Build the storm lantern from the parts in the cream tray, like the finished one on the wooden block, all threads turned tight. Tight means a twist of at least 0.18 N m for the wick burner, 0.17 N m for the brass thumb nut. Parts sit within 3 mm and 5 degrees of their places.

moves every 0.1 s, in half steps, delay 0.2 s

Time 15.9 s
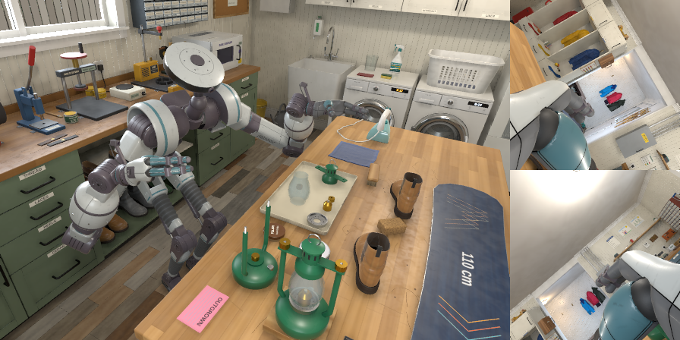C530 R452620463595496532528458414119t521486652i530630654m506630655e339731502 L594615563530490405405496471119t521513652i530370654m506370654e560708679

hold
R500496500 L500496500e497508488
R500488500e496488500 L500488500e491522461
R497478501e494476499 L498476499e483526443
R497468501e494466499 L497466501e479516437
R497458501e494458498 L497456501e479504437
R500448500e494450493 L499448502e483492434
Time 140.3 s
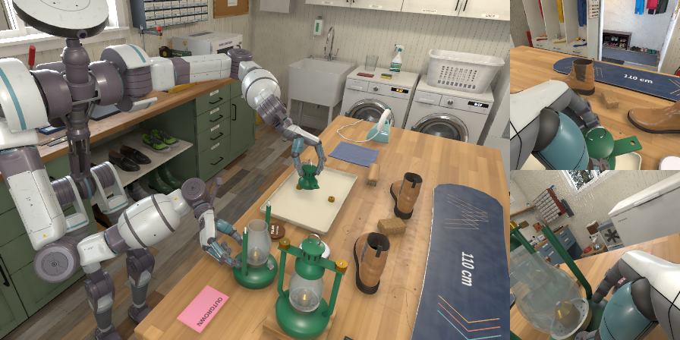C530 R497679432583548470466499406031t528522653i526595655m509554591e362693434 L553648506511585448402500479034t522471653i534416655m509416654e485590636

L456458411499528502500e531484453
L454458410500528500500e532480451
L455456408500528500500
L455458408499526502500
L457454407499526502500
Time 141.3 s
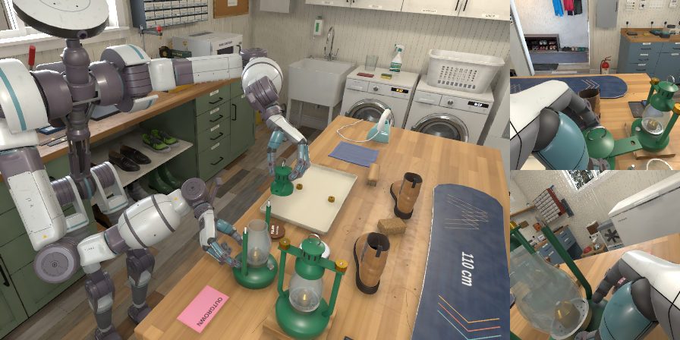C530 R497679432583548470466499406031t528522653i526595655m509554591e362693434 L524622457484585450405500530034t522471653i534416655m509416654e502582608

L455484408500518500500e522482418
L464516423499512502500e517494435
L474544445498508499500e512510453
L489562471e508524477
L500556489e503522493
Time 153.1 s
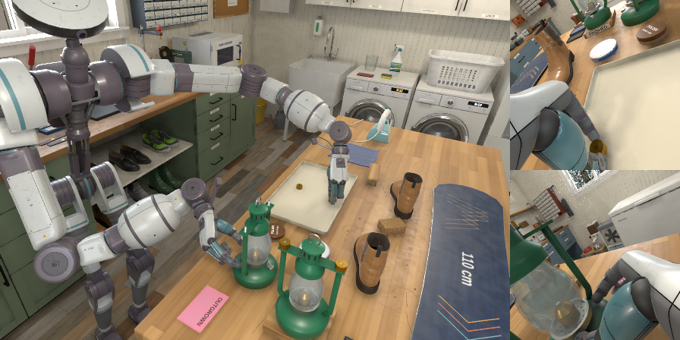C530 R497679432583548470467499406032t528522653i526594655m509554591e362693434 L583687524500600500496500600010t521463654i523421656m509446593e499602612

Li502513496
Lt502485496i502514496m500500496
Lm500500496
Lm500500496
Lm500500496
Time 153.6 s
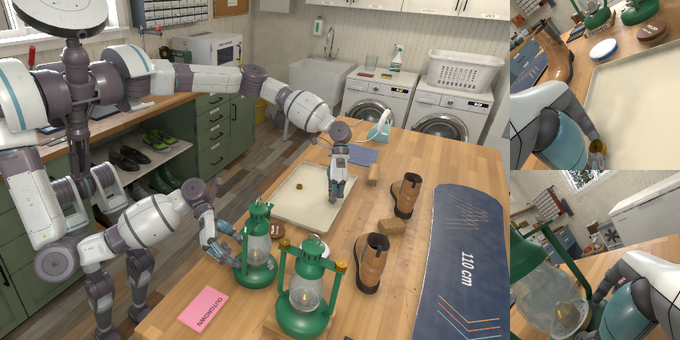C530 R497679432583548470467499406032t528522653i526594655m509554591e362693434 L583687524500600500496500600007t520462653i524422655m509446588e499602612

hold
L503500497m500500496
L499476493
L492446483500498500500m500499497
L477428462500492500500
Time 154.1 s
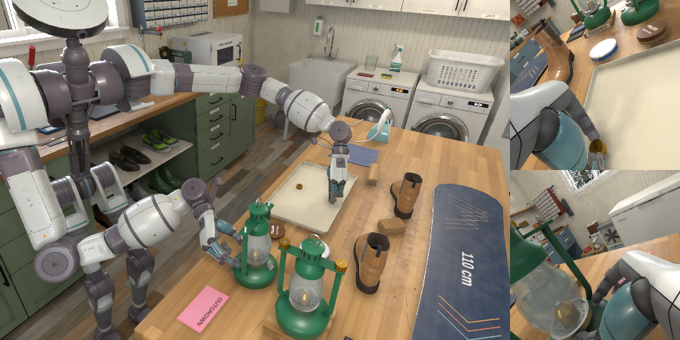C530 R497679432583548470466499406032t528522653i526595655m509554591e362693434 L583686524500600500496500600007t520462653i524422655m509446582e499602612

L463428445500488500500e495466517
L454432430500484500500t504486497m500499498
L449438426502482501500
L446446424501482503500
L446446424499480502500
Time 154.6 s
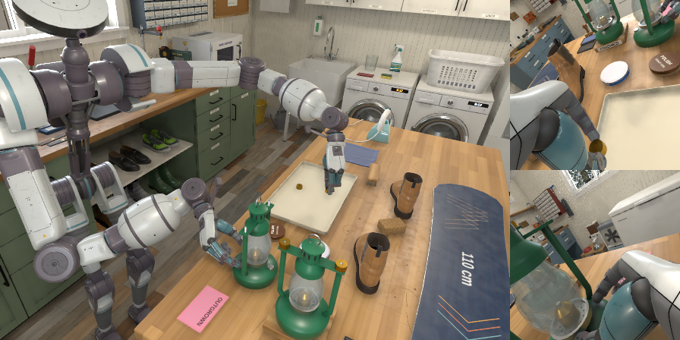C530 R497679432583548470466499406032t528522653i526595655m509554591e362693434 L574668512501600500487500599008t521462653i524422655m509445579e497595617

L446446422497480501500
L446448422500478500500e507476488
L446448422500478500500e510474482
L446446422499478502500e513478475
L448446423499476502500e514480469
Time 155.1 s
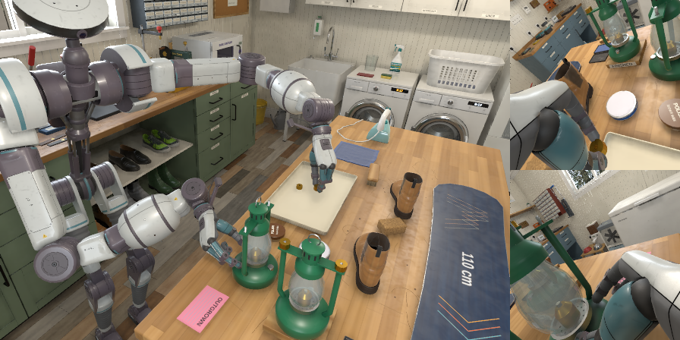C530 R497679432583548470466499406032t528522653i526595655m509554591e362693434 L559653493500600500468500595008t521462653i524422655m509444578e498590616

L448448423500476500500e517478461
L446446422500476500500e518476458
L444452423500476500500e521476446
L447444420500474500500
L449442421500474500500
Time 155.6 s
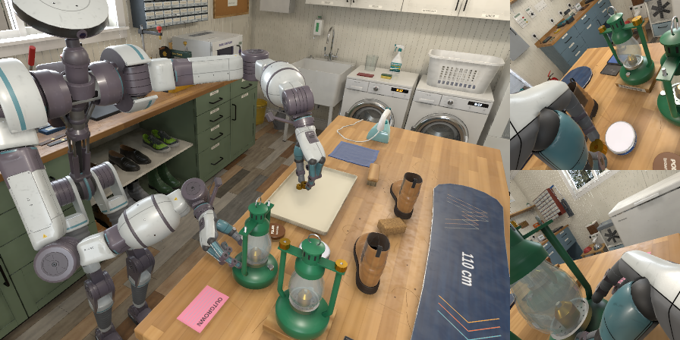C530 R497679432583548470466499406032t528522653i526595655m509554591e362693434 L544638473500600500449500586008t521462653i524422655m509444578e502584607

L446448422500476500500
L446446422500476500500e518462423
L446448422502478501500e516456413
L446446422502478501500e512456412
L446448422500478500500e508458405
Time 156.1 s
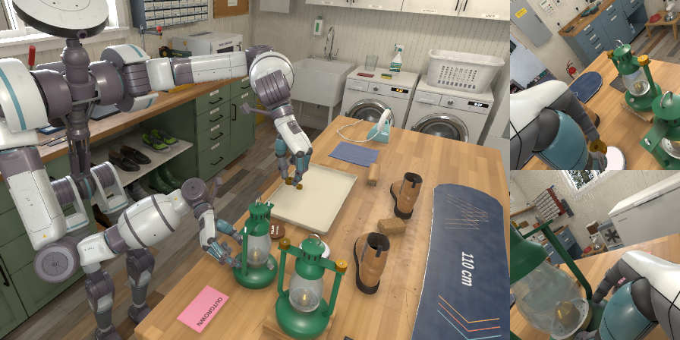C530 R497679432583548470466499406032t528522653i526595655m509554591e362693434 L529623453500600500431500572008t521462653i524422655m509444578e507576590

L448446423500478500500e504456406
L448448423500480500500e499456402
L447446420500482500500e494454399
L444460417500482500500e490460393
L444478417500484500500e486468396
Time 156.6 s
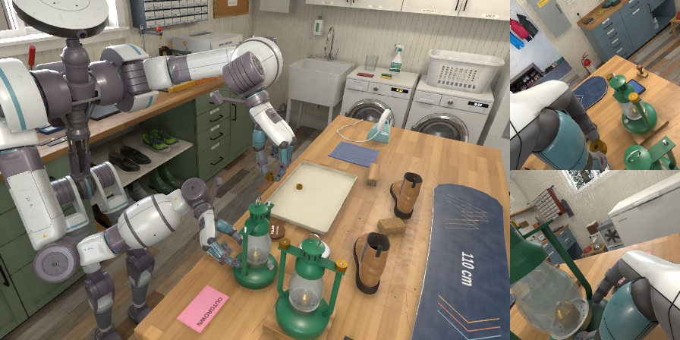C530 R497679432583548470466499406032t528522653i526595655m509554591e362693434 L514608434500600499418500558008t521462653i524422655m509444578e509565566

L454522430503488499500e489490410
L467560446501490498500e494512432
L482588471500494500500e503534462
L497584488e506536485
L503570497e506532496
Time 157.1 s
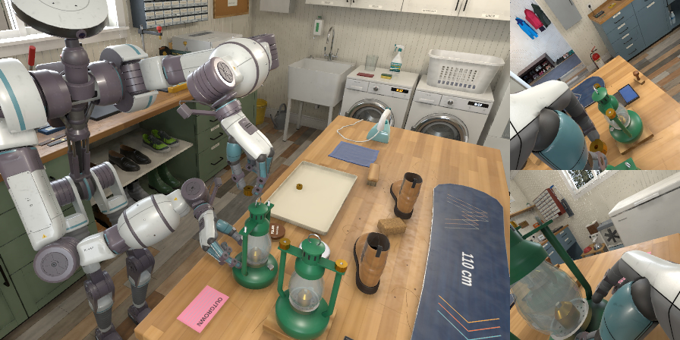C530 R497679432583548470466499406032t528522653i526594655m509554591e362693434 L501611416500600500412500547008t522462653i524422655m509444578e506560542

L503560499e505528498
L503542497e503516499
L505530498
L505516498
hold
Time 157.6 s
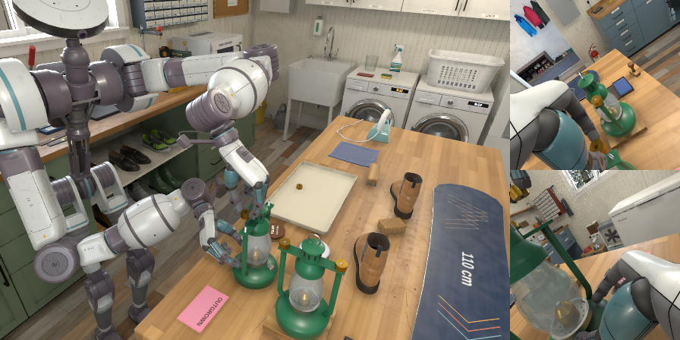C530 R497679432583548470466499406032t528522653i526594655m509554591e362693434 L500626416500600500412500547008t522462653i524422655m509444578e508567540

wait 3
L504506495
L502508494
L502512494
L503514497
L505516498
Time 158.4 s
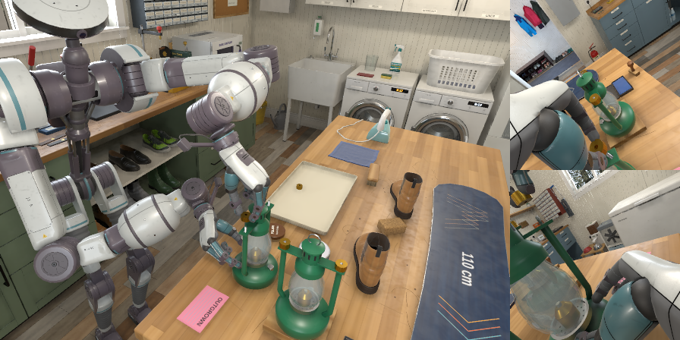C530 R497679432583548470466499406032t528522653i526594655m509554591e362693434 L500627416500600500412500547008t522462653i524422655m509444578e508568540

L505516498
L503516497
L503514497
L503514497
L505512498
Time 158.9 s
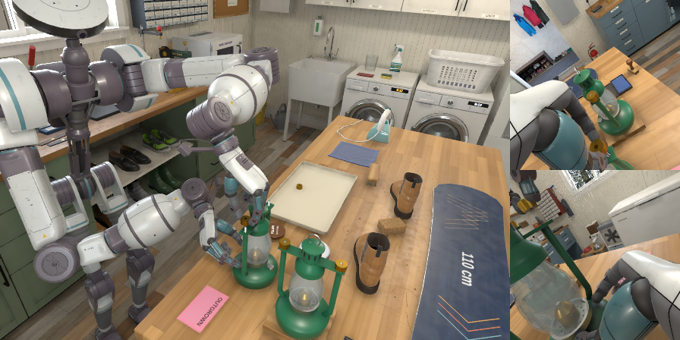C530 R497679432583548470466499406032t528522653i526594655m509554591e362693434 L500630416500600500412500547008t522462653i524422655m509444578e508570540

L505512498
L505510498
L503510497
L503510497
L503512497
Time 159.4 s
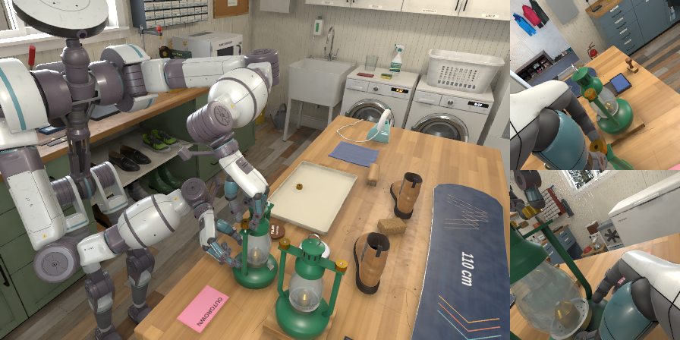C530 R497679432583548470466499406032t528522653i526594655m509554591e362693434 L500633416500600500412500547008t522462653i524422655m509444578e508571540

L503514497
L503516497
L503514497
hold
L503506497
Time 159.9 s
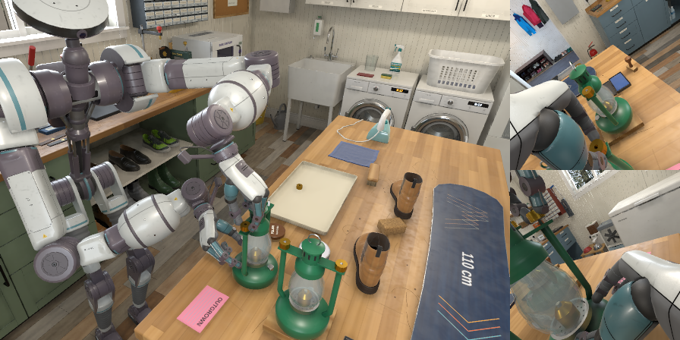C530 R497679432583548470466499406032t528522653i526594655m509554591e362693434 L500635416500600500412500547008t522462653i524422655m509444578e509572539

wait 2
Lt501495499i501504499m500500501
Lt500504500i500496500m500500503
Lt500505500i500495500m500500504
Li500497500
Lm500500503
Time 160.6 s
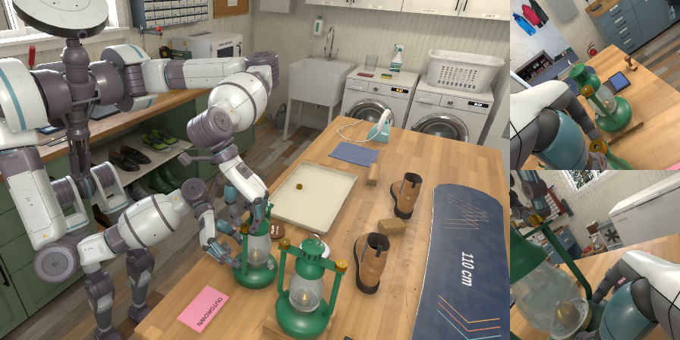C530 R497679432583548470466499406032t528522653i526595655m509554591e362693434 L500636416500600500412500547009t521462653i524420655m509444579e509573539

hold
Lt500499500i500501500m500500502
Lt500495499i500505499m500500502
Lt501489498i501511498
Lt501486498i501514498
Lt499488498i502513498m500500501
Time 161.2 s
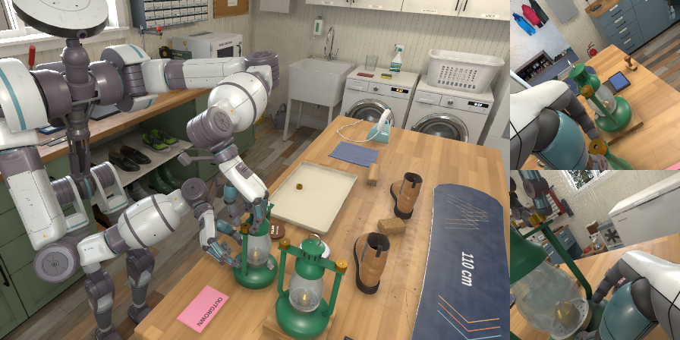C530 R497679432583548470466499406032t528522653i526594655m509554591e362693434 L500636415500600500412500547011t521464653i524420655m509445585e509573539

Lt498488498
Lt497488497i504513496
Lt497487497i505513496
Lt497486497i506514496
Lt497485498i505514497m500500501
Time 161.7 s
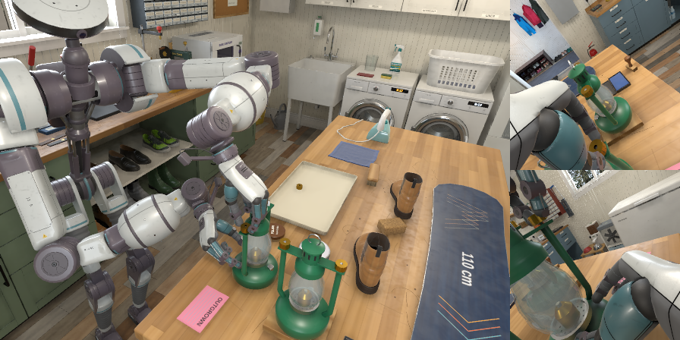C530 R497679432583548470466499406032t528522653i526594655m509554591e362693434 L500635415500600500412500547007t519461653i525422656m509445586e509573539

L505504498t498485498i504514496
Lt500485498i502515496
Lt502485498
Lt497497500i503502500
Lt495500500i504499500
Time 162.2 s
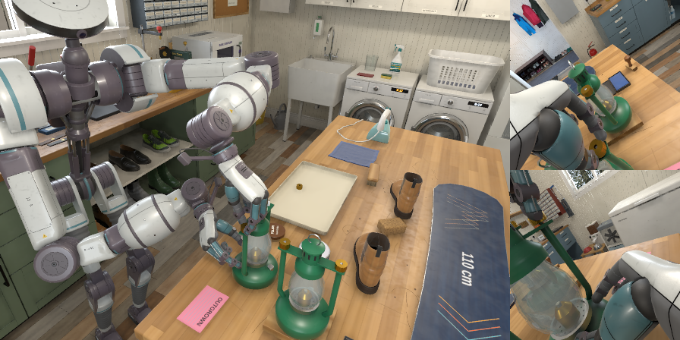C530 R497679432583548470466499406032t528522653i526594655m509554591e362693434 L500635416500600500412500547000t508456653i537428655m509445587e509573539

Lt496502500i504497500
Lt501505500i500495500
Lt508508500i492492500
Lt514509500i486491500
Lt515507500i486493500
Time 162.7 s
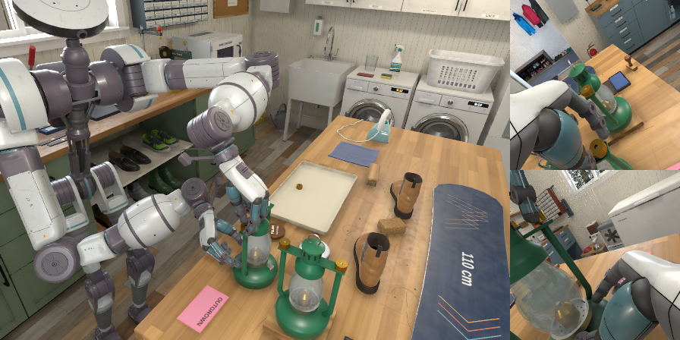C530 R497679432583548470466499406032t528522653i526595655m509554591e362693434 L500636416500600500412500547002t505458654i540425655m509445587e509573539

Lt510501499i491500499
Lt505493499i496508499
Lt503487498i500513498
Lt499487498i501513498
Li502512497
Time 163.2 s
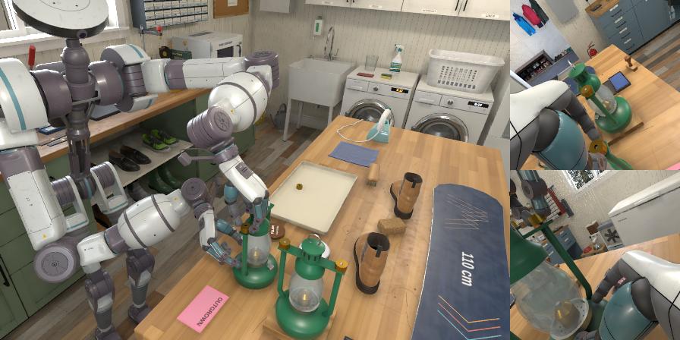C530 R497679432583548470466499406032t528522653i526594655m509554591e362693434 L500636415500600500412500547009t521462653i524421655m509445587e509573539

Lt498488497i503512497
Lt498488497i505513497
Lt497487497i505513497
Lt497485497i505514496
Lt497484498i504514497
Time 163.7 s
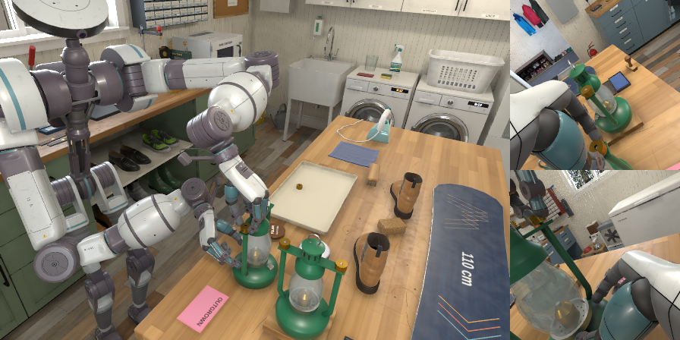C530 R497679432583548470466499406032t528522653i526594655m509554591e362693434 L500635415500600500412500547007t517461653i527423655m509445587e509573539

Lt499484498i503514496
Lt501484498i501514497
Lt497496500i503503500
Lt496499500i504500500
Lt496501500i505498500
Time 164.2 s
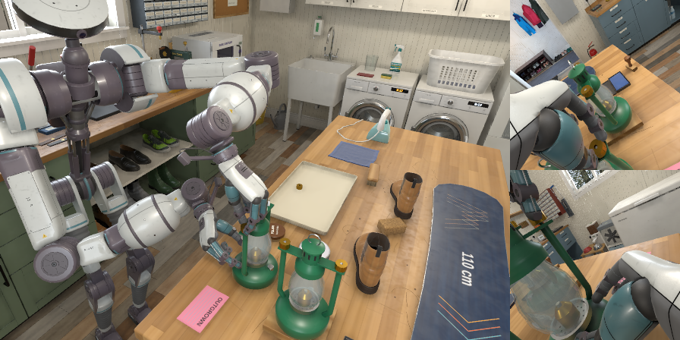C530 R497679432583548470466499406032t528522653i526594655m509554591e362693434 L500635415500600500412500547000t508456654i536428655m509445587e509573539

Lt499503499i502496499
Lt505507500i496493500
Lt512509500i488491500
Lt515509500i485493500
Lt512504500i488498500
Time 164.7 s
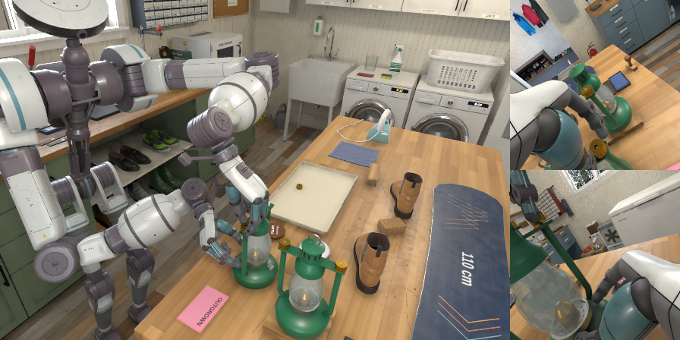C530 R497679432583548470466499406032t528522653i526594655m509554591e362693434 L500636416500600500412500547005t507459654i538423655m509445587e509573539

Lt507496499i494505499
Lt504489498i499511498
Lt502486497i501513497
Lt499488497i502512497
Lt498488497i503512497
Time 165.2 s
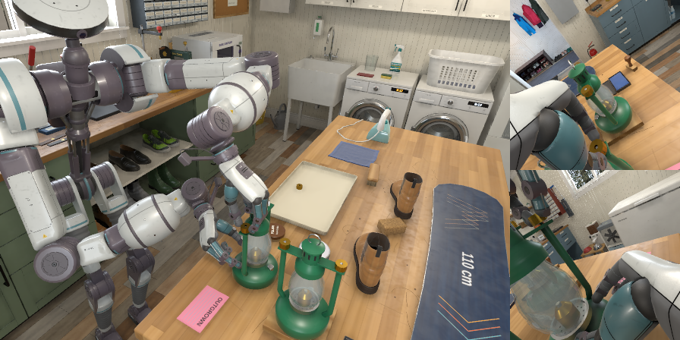C530 R497679432583548470466499406032t528522653i526594655m509554591e362693434 L500636416500600500412500547009t521462653i524421655m509445587e509573539

Lt497488497i504512497
Lt497487498i505513497
Lt497486498i505513497
Lt497485498i504514497
Lt498484498i503514497
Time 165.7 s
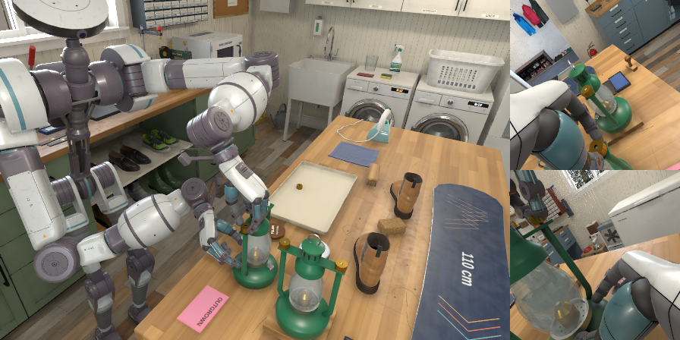C530 R497679432583548470466499406032t528522653i526594655m509554591e362693434 L500636415500600500412500547006t516460653i529423655m509445587e509573539

Lt500484498i502514497
Lt502485498i500514496
Lt497498500i503501500
Lt495501500i504498500
Lt496502500i503497500
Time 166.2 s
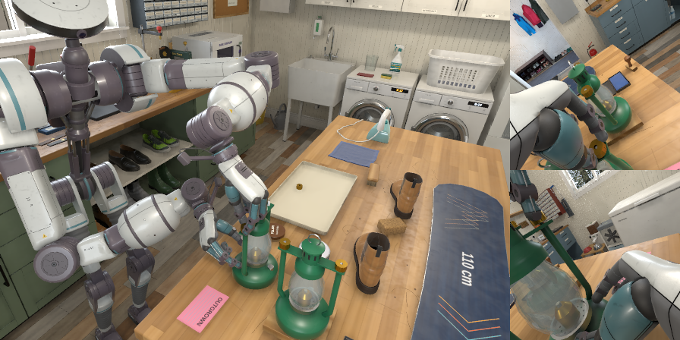C530 R497679432583548470466499406032t528522653i526594655m509554591e362693434 L500635415500600500412500547000t507454654i537430655m509445587e509573539

Lt502505500i499494500
Lt510508500i491491500
Lt516509500i486491500
Lt514506499i486495500
Lt509500499i492502499
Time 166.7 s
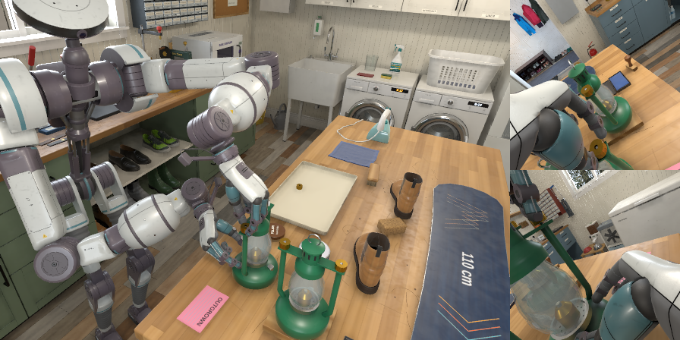C530 R497679432583548470466499406032t528522653i526594655m509554591e362693434 L500636416500600500412500547005t507459654i537423655m509445587e509573539

Lt504492498i497509498
Lt502487498i500513498
Lt499488498i501513498
Li503512497
Lt498488497
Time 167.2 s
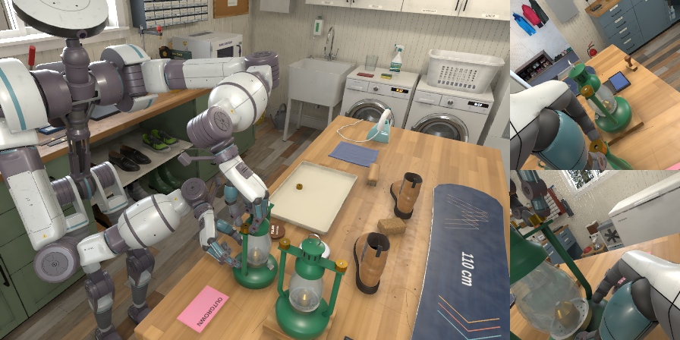C530 R497679432583548470466499406032t528522653i526594655m509554591e362693434 L500636415500600500412500547008t521461653i523422655m509445587e509573539

Lt497487497i505513496
Lt496486497i505513496
Lt496485498i505514497
Lt497484498i504514497
Lt499484498i503515497
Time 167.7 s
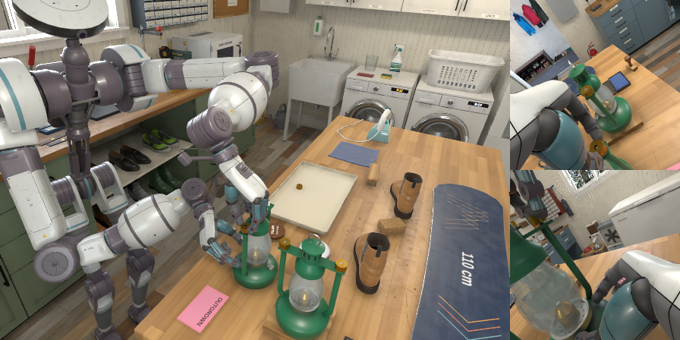C530 R497679432583548470466499406032t528522653i526594655m509554591e362693434 L500636415500600500412500547006t515460653i530423655m509445587e509573539

Lt501484498
Lt497497500i503503500
Lt496500500i504499500
Lt496502500i504498500
Lt500504499i501496499
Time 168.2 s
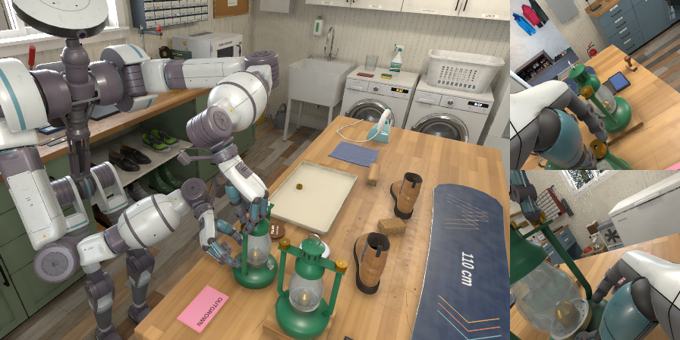C530 R497679432583548470466499406032t528522653i526594655m509554591e362693434 L500635415500600500412500547000t506455654i538429656m509445587e509573539

Lt507508500i494492500
Lt514509500i488491500
L503504497t515508500i485493500
Lt511502499i490499499
Lt506495499i495506499
